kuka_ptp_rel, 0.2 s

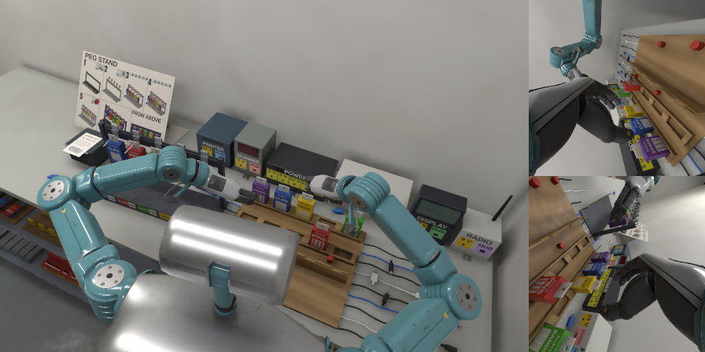R joints 95 38 -55 112 74 -74 -19, 559 -92 210, 55 -5 -83, 18 98 7, 56, tips 15 12 124, 21 82 125, 4 82 125. L joints 99 64 -67 127 97 -49 -45, 490 131 186, 62 -19 -76, 16 98 -12, 56, tips 15 -11 125, 22 -82 126, 4 -83 125. Torso joints 201. Base. Camera -157 -142 948, 68 22 -70, 35 -94 5

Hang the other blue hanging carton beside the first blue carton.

R: PTP_REL {A1 0.30, A2 -6.88, A3 -1.77, A4 -7.77, A5 0.68, A6 0.87, A7 -2.76}
R: GRIP(55.9)
L: PTP_REL {A1 0.02, A2 -0.02, A3 0.00, A4 0.02, A5 -0.03, A6 -0.01, A7 0.06}
L: GRIP(56.3)
